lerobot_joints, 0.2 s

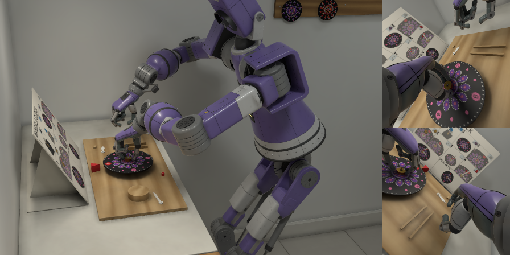R joints 48 74 -41 122 49 -52 35, 449 -277 87, 0 0 -100, 97 26 0, 13, tips 17 27 106, 17 67 108, 6 44 74, -10 40 66. L joints 92 22 -92 104 37 -62 56, 465 -77 57, -1 0 -100, -79 61 1, 26, tips 15 -26 124, 24 -67 125, 7 -67 125, -10 -40 65. Torso joints 443. Base. Camera 727 1611 921, -26 -88 -40, -96 27 3
{"right_j1.pos": 47.7, "right_j2.pos": 74.4, "right_j3.pos": -40.6, "right_j4.pos": 122.4, "right_j5.pos": 48.6, "right_j6.pos": -52.1, "right_j7.pos": 34.8, "right_grip.pos": 13, "right_thumb_x.pos": 17.3, "right_thumb_y.pos": 27.3, "right_thumb_z.pos": 106.1, "right_index_x.pos": 17.3, "right_index_y.pos": 66.9, "right_index_z.pos": 107.6, "right_middle_x.pos": 6.4, "right_middle_y.pos": 43.6, "right_middle_z.pos": 74.2, "right_ring_x.pos": -9.8, "right_ring_y.pos": 40.2, "right_ring_z.pos": 66.1, "left_j1.pos": 91.6, "left_j2.pos": 21.5, "left_j3.pos": -92.2, "left_j4.pos": 104.4, "left_j5.pos": 37.0, "left_j6.pos": -61.7, "left_j7.pos": 55.7, "left_grip.pos": 27, "left_thumb_x.pos": 15.0, "left_thumb_y.pos": -26.4, "left_thumb_z.pos": 124.4, "left_index_x.pos": 23.9, "left_index_y.pos": -67.2, "left_index_z.pos": 125.0, "left_middle_x.pos": 6.6, "left_middle_y.pos": -67.5, "left_middle_z.pos": 124.7, "left_ring_x.pos": -10.0, "left_ring_y.pos": -40.5, "left_ring_z.pos": 65.4, "t1.pos": 442.8, "forward.pos": 0.0, "left.pos": 0.0, "turn_left.pos": 0.0}

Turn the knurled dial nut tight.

{"right_j1.pos": 47.7, "right_j2.pos": 74.5, "right_j3.pos": -40.6, "right_j4.pos": 122.4, "right_j5.pos": 48.6, "right_j6.pos": -52.1, "right_j7.pos": 34.8, "right_grip.pos": 14, "right_thumb_x.pos": 17.0, "right_thumb_y.pos": 26.8, "right_thumb_z.pos": 106.6, "right_index_x.pos": 16.9, "right_index_y.pos": 66.9, "right_index_z.pos": 107.6, "right_middle_x.pos": 6.3, "right_middle_y.pos": 43.7, "right_middle_z.pos": 74.9, "right_ring_x.pos": -9.8, "right_ring_y.pos": 40.2, "right_ring_z.pos": 66.7, "left_j1.pos": 87.0, "left_j2.pos": 14.3, "left_j3.pos": -89.2, "left_j4.pos": 103.8, "left_j5.pos": 25.9, "left_j6.pos": -84.6, "left_j7.pos": 81.9, "left_grip.pos": 27, "left_thumb_x.pos": 14.8, "left_thumb_y.pos": -26.2, "left_thumb_z.pos": 124.4, "left_index_x.pos": 23.9, "left_index_y.pos": -66.8, "left_index_z.pos": 125.0, "left_middle_x.pos": 6.6, "left_middle_y.pos": -67.5, "left_middle_z.pos": 124.7, "left_ring_x.pos": -10.0, "left_ring_y.pos": -40.5, "left_ring_z.pos": 65.5, "t1.pos": 442.6, "forward.pos": -0.1, "left.pos": -0.1, "turn_left.pos": 0.0}
